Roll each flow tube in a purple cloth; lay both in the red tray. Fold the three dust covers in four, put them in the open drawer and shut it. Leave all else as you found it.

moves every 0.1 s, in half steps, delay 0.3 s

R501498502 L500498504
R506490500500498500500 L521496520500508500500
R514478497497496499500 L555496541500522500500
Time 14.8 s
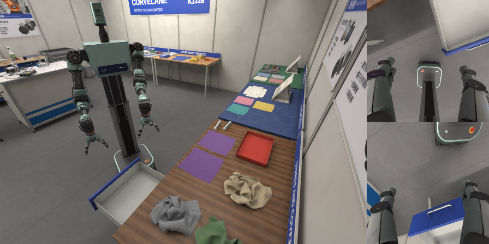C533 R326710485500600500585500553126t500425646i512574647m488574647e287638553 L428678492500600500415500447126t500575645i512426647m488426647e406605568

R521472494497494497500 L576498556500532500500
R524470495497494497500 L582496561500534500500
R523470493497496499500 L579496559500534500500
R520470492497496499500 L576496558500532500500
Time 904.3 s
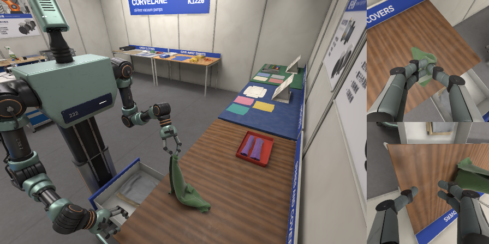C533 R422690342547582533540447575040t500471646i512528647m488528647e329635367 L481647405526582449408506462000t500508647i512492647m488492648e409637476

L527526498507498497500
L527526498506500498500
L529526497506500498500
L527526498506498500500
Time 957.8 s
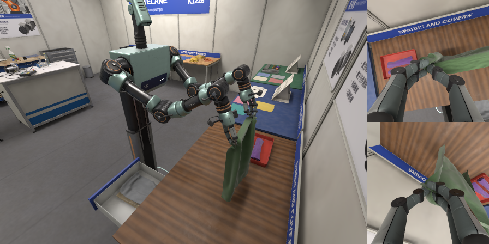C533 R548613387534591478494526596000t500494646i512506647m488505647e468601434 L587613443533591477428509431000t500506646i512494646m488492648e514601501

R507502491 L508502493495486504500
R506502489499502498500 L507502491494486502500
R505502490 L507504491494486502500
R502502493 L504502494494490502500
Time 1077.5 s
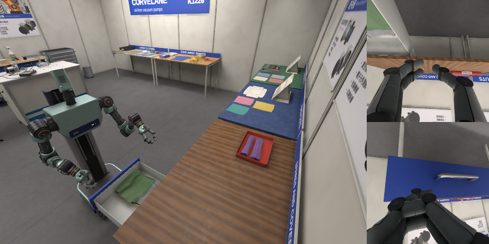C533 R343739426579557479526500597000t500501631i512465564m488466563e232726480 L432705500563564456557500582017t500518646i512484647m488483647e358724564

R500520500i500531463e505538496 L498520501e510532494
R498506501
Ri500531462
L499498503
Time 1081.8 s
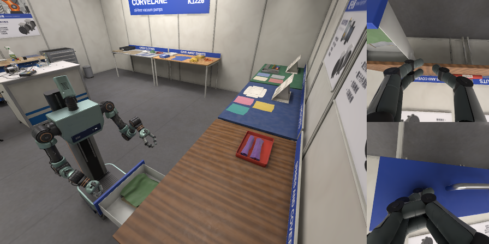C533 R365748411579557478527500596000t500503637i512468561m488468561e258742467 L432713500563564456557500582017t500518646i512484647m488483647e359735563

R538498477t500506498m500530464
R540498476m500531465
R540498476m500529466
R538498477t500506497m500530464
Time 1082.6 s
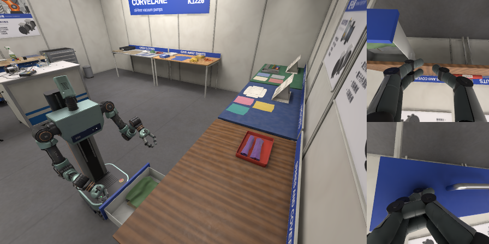C533 R377748403579558478527500596000t500504636i512468561m488468561e270740460 L432713500563564456557500582017t500518646i512484647m488483647e359735563

R540498476m500531465
R539498478t500506498m500528466
R539498478m500531465
R540498476m500528466
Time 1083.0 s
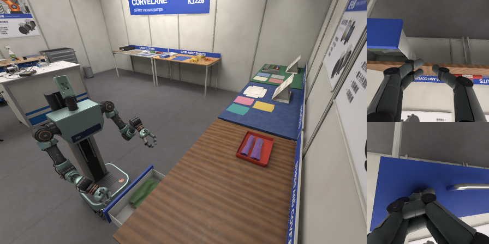C533 R385748398579558478527500596000t500505636i512468561m488468561e277738455 L432713500563564456557500582017t500518646i512484647m488483647e359735563

R540496476m500530465
R540496476m500528466
R539496478m500530465
R539496478m500528466
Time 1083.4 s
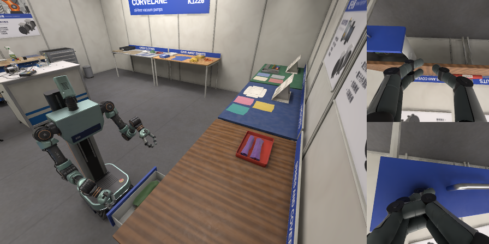C533 R392748393579557478527500596000t500505636i512468561m488468561e284735451 L432713500563564456557500582017t500518646i512484647m488483647e359735563

R540496476m500530465
R538496477m500528466
R529496482m500530465
R523496487m500528466
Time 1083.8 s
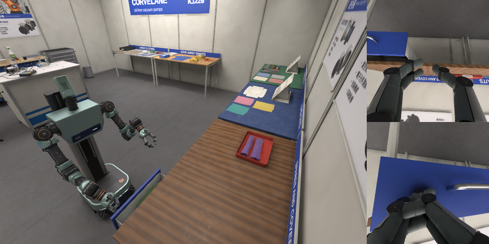C533 R400748388579558478527500596000t500505636i512468561m488468561e291731447 L432713500563564456557500582017t500518646i512484647m488483647e359735563

R520496490m500531465
R520496490m500528466
R522496489m500531465
R522496489m500528466
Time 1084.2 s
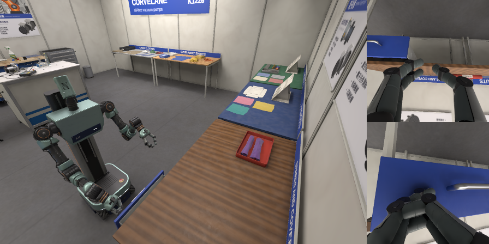C533 R406748384579558478527500596000t500505636i512468561m488468561e296726443 L432713500563564456557500582017t500518646i512484647m488483647e359735563

R516496492m500526465
R512496493m500530464
R511496496m500528466
R511496496m500530465
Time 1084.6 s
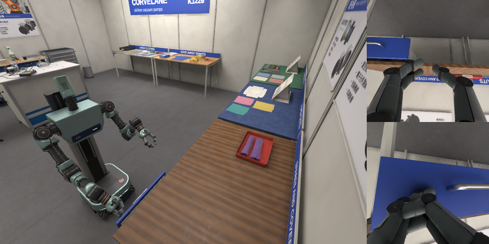C533 R409748382579558478527500596000t500505636i512468561m488468561e299724441 L432713500563564456557500582017t500518646i512484647m488483647e359735563

R511496496m500528466
R511496496m500531465
Rm500528466
Rm500531465
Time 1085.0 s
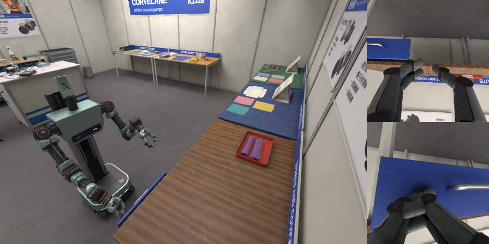C533 R411748381579558478527500596000t500505636i512468561m488468561e300722440 L432713500563564456557500582017t500518646i512484647m488483647e359735563

Rm500528466
Rm500526465
Rm500530464
R507496497m500528466
R510496494m500530465
R512496493m500528466
R512496493m500531465
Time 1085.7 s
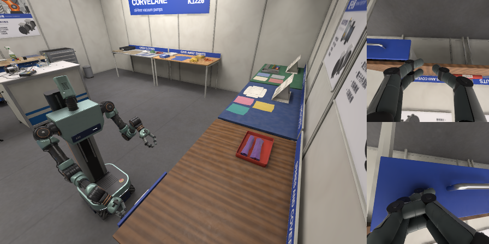C533 R411748381579558478527500596000t500505636i512468561m488468561e301721440 L432713500563564456557500582017t500518646i512484647m488483647e359735563

R513496495m500528466
R513496495m500531465
R513496495m500528466
R512496493m500526465
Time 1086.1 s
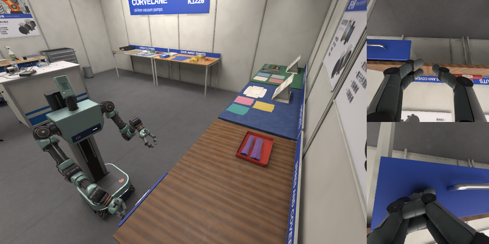C533 R413748380579558478527500596000t500505636i512468561m488468561e302720439 L432713500563564456557500582017t500518646i512484647m488483647e359735563

R512496493m500530465
R512496493m500527466
R513496495m500530465
R511496496m500528466
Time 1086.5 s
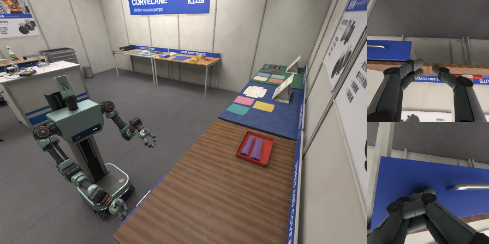C533 R415748378579558478527500596000t500505636i512468561m488468561e304718437 L432713500563564456557500582017t500518646i512484647m488483647e359735563

R507496497m500530465
Rm500528466
Rm500531465
Rm500528466
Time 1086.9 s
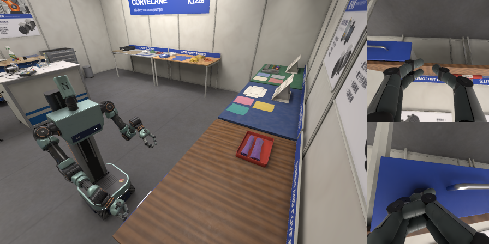C533 R416748377579558478527500596000t500506636i512468561m488468561e306716436 L432713500563564456557500582017t500518646i512484647m488483647e359735563

Rm500526465
R507496497m500530465
R509496496m500527466
R509496496m500530465
R509496496m500528466
Rm500530465
R507496497m500528466
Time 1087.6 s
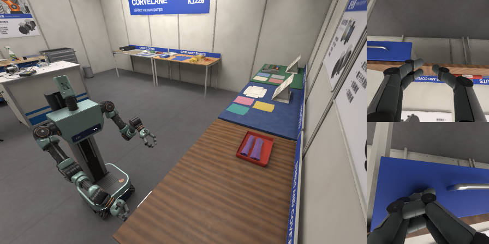C533 R417748377579558478527500596000t500506636i512468561m488468561e306715436 L432713500563564456557500582017t500518646i512484647m488483647e359735563

Rm500531465
Rm500528466
Rm500526465
Rm500530465
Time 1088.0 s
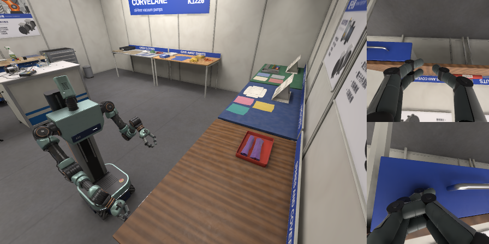C533 R418748376579558478527500596000t500506636i512468561m488468561e307714435 L432713500563564456557500582017t500518646i512484647m488483647e359735563

Rm500527466
R506496498m500530465
R507496497m500528466
R509496496m500530465
R509496496m500528466
R509496496m500530465
R507496497m500528466
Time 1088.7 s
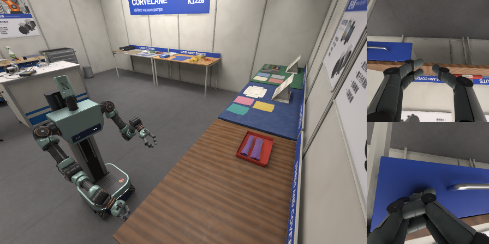C533 R418748376579558478527500596000t500506635i512468561m488468561e307713435 L432713500563564456557500582017t500518646i512484647m488483647e359735563

Rm500526465
Rm500530465
Rm500527466
Rm500530465
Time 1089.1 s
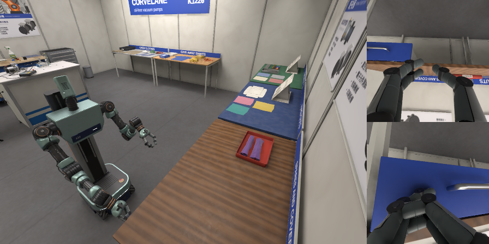C533 R419748375579558478527500596000t500506635i512468561m488468561e308711434 L432713500563564456557500582017t500518646i512484647m488483647e359735563

Rm500528466
R506496498m500530465
R509496496m500528466
R509496496m500530465
R507496497m500528466
R507496497m500526465
R507496497m500530465
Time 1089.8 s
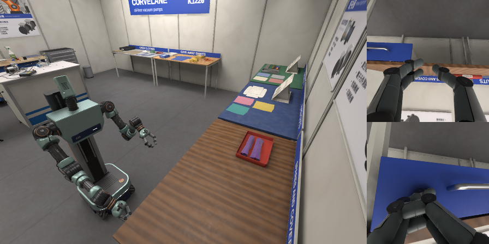C533 R420748375579558478527500596000t500506635i512468561m488468561e309711434 L432713500563564456557500582017t500518646i512484647m488483647e359735563

Rm500527466
Rm500530465
R506496500m500528466
Rm500530465
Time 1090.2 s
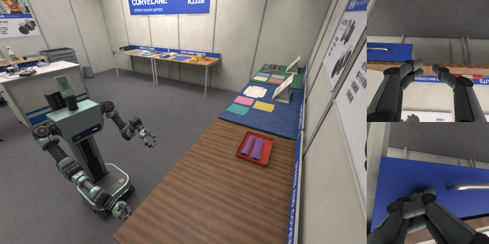C533 R421748374579558478527500596000t500506635i512468561m488468561e310709433 L432713500563564456557500582017t500518646i512484647m488483647e359735563

Rm500528466
Rm500530465
R508494499m500528466
R509494496m500526465
R511494496m500530465
R514494497m500527466
R516494496t500504499i500525466m500530465
R516494496i500527467m500528467
Rt500503499m500527466
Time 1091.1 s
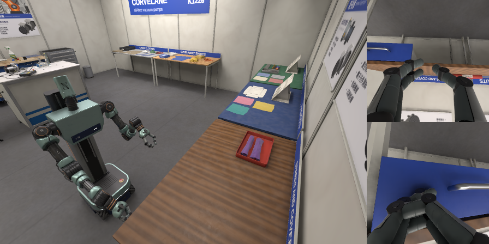C533 R421748374579558478527500596000t500508634i512469561m488469560e310708433 L432713500563564456557500582017t500518646i512484647m488483647e359735563

Rt500501501m500530466
Ri500529466m500529465
Ri500526467m500528467
R515494501i500527467m500526465 Lt500505500i500495500m500495500
R507494506i500529466m500530466 Lt500513500i500487500m500487500
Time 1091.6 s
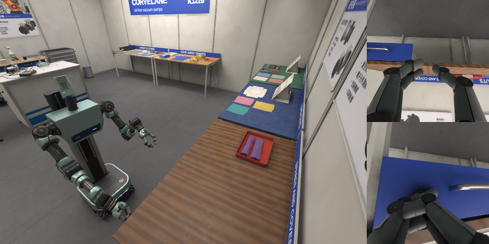C533 R421748373578558477527500596000t500510632i512469561m488469560e311707432 L432713500563564456557500582017t500518646i512484647m488483647e359735563

R498494511i500527467m500528467 Lt500521500i500479500m500479500
R491494514i500529466m500527467 Lt500525500i500475500m500475500
R481494516t500503499m500530466 Lt500527500i500473500m500473500
R474496516t500498497m500529465 Lt500526500i500472500m500472500
R472494515t500497495m500528467 Lt500527499i500474499m500474499
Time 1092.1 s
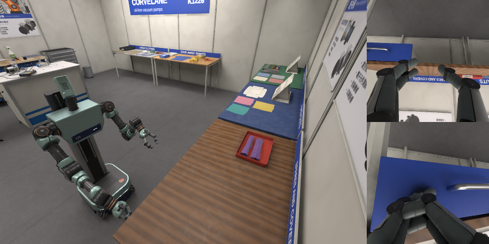C533 R421748375579557478527500596000t500506635i512469561m488469560e310710433 L433713500563564456557500582047t500533646i512469647m488469647e359735563

R457488523501502502500t500497496m500526466 Lt500518500i500480499m500480499
R441482531501502504500t500498497m500530466 Lt500510500i500487499m500488499
R436478534501502504500t500499499m500528467 Lt500505500m500494500
R438478533502504506500 Lt500504499
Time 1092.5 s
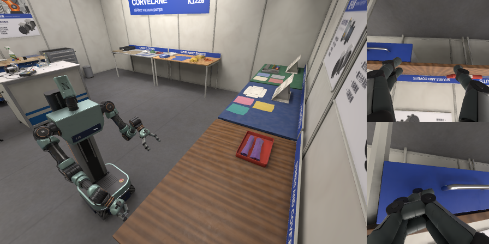C533 R415747378579558478527501596000t500503633i512468560m488468559e305716437 L432713500563564456557500582114t500567646i512436647m488435647e359735564

R438478533502504506500 Lt500502499m500499500
R438478533502504506500
R438478533502504506500
R440478532501502504500
